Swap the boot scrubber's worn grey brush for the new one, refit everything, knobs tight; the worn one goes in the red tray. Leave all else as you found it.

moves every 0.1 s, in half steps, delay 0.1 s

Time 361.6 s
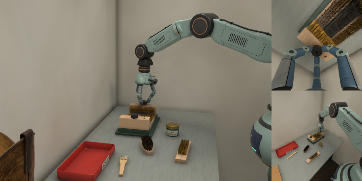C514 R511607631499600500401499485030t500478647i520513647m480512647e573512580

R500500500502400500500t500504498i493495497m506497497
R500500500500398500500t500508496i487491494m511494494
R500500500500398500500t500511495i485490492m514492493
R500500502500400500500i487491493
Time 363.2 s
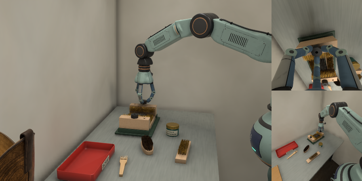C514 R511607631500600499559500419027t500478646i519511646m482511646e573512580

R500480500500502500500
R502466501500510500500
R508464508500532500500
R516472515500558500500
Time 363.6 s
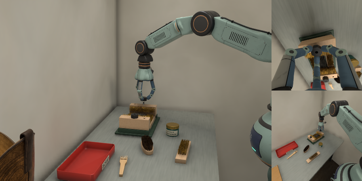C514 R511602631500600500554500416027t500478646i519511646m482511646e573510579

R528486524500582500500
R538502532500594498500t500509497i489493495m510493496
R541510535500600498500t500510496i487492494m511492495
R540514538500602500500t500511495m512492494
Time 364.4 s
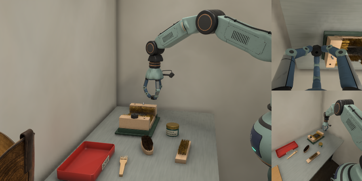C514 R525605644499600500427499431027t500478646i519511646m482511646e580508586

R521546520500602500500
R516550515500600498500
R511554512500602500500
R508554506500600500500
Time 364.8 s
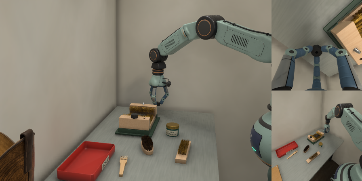C514 R529615648500600500400500501027t500478646i519511646m482511646e581514590

R505554503500592500500
R502550501502578500500
R502538500500546500500
R500524500500516500500
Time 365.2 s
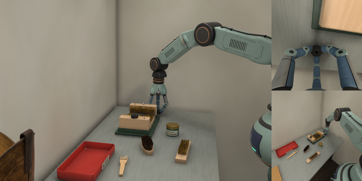C514 R530627649500600500420500560027t500478646i519511646m482511646e580521592

R500510500t500509496i490492495m510493495
Rt500507497i492494496m507495496
Rt500509497i490493496m509494496
Rt500508497i491493496m508494496
Rt500507498i493495497m507495497
R500502500500502500500t500502499i497498499m502498499
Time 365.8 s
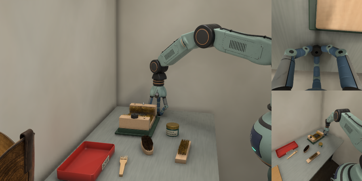C514 R530629649500600500422500562027t500478646i519511646m481510646e580523592

Rt500499500i501501500m499501500
Rt500497500i503502500m497502500
R500500500t500495500i504503500m496503500
R500482500t500491500i509504500m492505500
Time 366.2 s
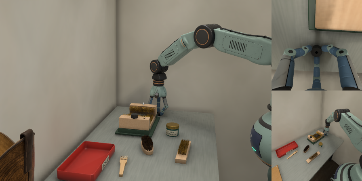C514 R530629649500600500422500563032t500476646i521513646m479512646e580523592

R500458498500502500500t500493500i507503500m494504500
R497436495500524500500t500496500i504502500
R492424485500548500500
R483422465500568500500
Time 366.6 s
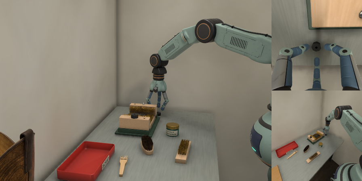C514 R530619648500600500431500572047t500468646i527516647m473516646e581518591

R474428444500582500500
R466440428498590500500
R459454415498592500500
R455468408498594499500
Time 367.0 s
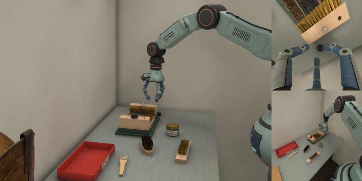C514 R524604635499600500485500599047t500468646i527516647m473516646e580503583

R455476404500594498500
R454484402500594500500
R454490402498594500500
R454494402498594500500
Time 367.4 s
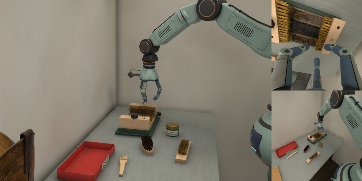C514 R515600614500600500552500585047t500468646i527516647m473516646e576494571

R454496402500594500500
R455500404500592500500
R455504406498592500500
R459506413498584500500
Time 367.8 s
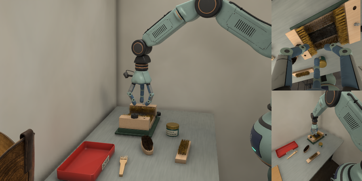C514 R506599592500600500595500532047t500468646i527516647m473516646e572491560

R467510430500568500500
R479520456500546500500
R491528480498526500500
R497534495
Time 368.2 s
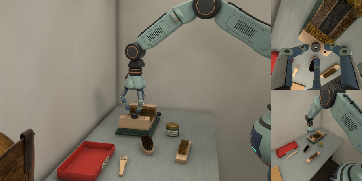C514 R500602579500600500599500489048t500468646i527516647m473516646e568492553

R500536500500502500500
R500524500
hold
hold
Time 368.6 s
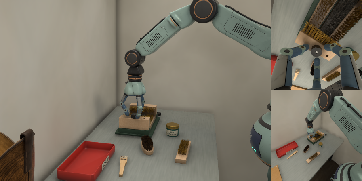C514 R500608579500600500599500486048t500468646i527516647m473516646e566496553

hold
Rt500504500i496497500m503498500
R500500500500498500500
Rt500504500i496497500
R500500500500496500500t500504500i496498500m503498500
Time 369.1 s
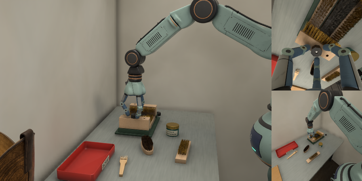C514 R500608579500600500599500487041t500471646i524514647m475515646e566496553

Rt500504500i496498500m503498500
R499500502500490500500t500504500i496498500m503498500
R499500502500454500500t500504500i496498500m503498500
R500500500500414500500t500504500i496498500m503498500
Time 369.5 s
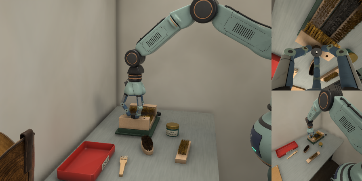C514 R499608579500600500600500495032t500476646i520512647m478513646e566496553

R500500500500392500500t500505500i496497500m499501500
R500500500500388500500t500503499i496496498m503498499
R500500500500390500500t500508496i490492494m511494495
R502500500500390500500t500514493i483488490m518490492
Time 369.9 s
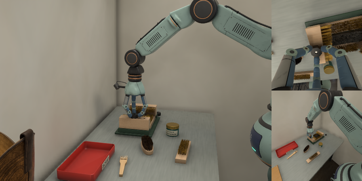C514 R499608579500600500574500567029t500477647i518511647m479512646e566496553

R502500500500390500500t500515492i483488489m517490491
R502500500500390500500t500515493m515491492
R502498500500390500500i483488490
R502498500500390500500
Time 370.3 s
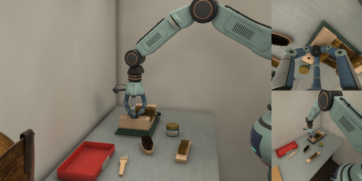C514 R499608579500600500501500600026t500478646i517511646m482511645e566496553

R502498500500390500500
R502498500500390500500
R502498501500390498500
R502498501500390498500
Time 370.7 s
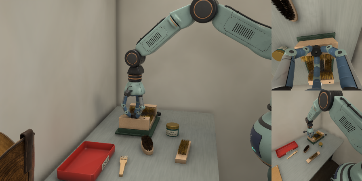C514 R499608579499600500427500568026t500478646i517511646m482511645e566496553

R502498501500392500500
R502498501500392500500i484487490m514490493
R503498503500390500500
R503498503500390500500
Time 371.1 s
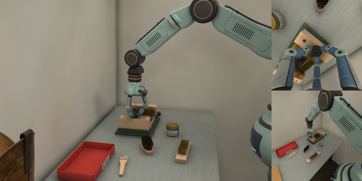C514 R499608579500600500400500494026t500478646i517511646m482511645e566496553

R501498504500390500500
R501498504500390500500
R501498504500392500500
R501498504500388502500
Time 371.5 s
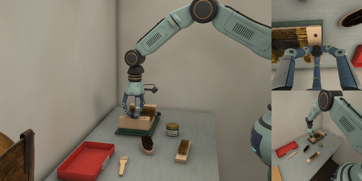C514 R499608578500600499437500422026t500478646i517511646m482511645e566496553

R501498504500390502500i484486489m513489492
R499498504502390500500
R499498504502392500500
R499498502500392500500
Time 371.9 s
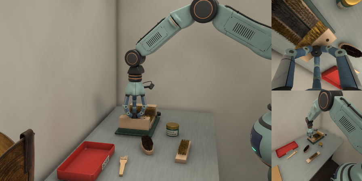C514 R500608579500600500514500401026t500478646i517510646m482511645e566496553

R499498502500388502500
R499498502500396502500
R499498502500436500500
R497498503500478500500
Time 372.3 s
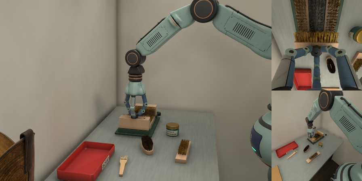C514 R500608579500600500579500438026t500478646i517510646m481511645e566496553

Ri485485490
hold
R500500500500500500500
hold
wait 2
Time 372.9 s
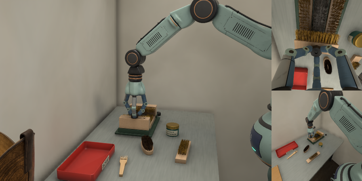C514 R500608579500600500582500442026t500478646i517510646m481511645e566496553

R498500500500502500500t500513494i486489492m511491494
R496498501500504500500t500505498i494495497m505496498
Rt500499500i501500500m499500500
R498498500500512500500t500497500i502501500m498501500
R498500500500552500500t500495500i503502500m496501500
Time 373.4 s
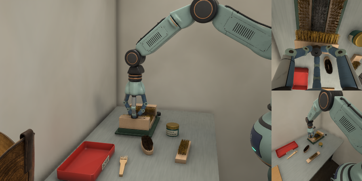C514 R500608579500600500581500441028t500477646i518511646m481512646e566496553

R498500500500594500500m497501500
R500500500500614500500t500498500
R500500500500618500500i503501500
R500500500500620500500i503501500m499500500
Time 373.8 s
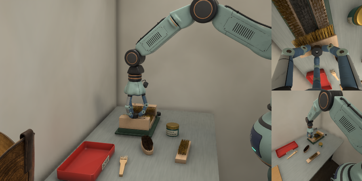C514 R499608579500600500535500406036t500473646i521513646m478513646e566496553

R500500500500618500500t500499500
R500500500500620500500
R500500500500618500500i501501500m499501500
R500500500500618498500m499501501
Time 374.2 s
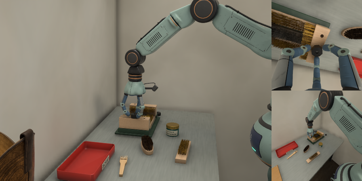C514 R499608579499600500448500415039t500472646i524514646m477513646e566496553

R500500500500620498500
R500500500500620500500
R500500500500618500500
R500500500500620500500
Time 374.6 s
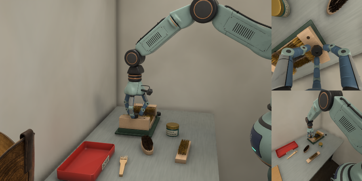C514 R499608579500600500401500486040t500472646i524514646m476514647e566496553

R500500500500620500500
R500500500500620500500
R500500500500618500500
R500500500500618500500
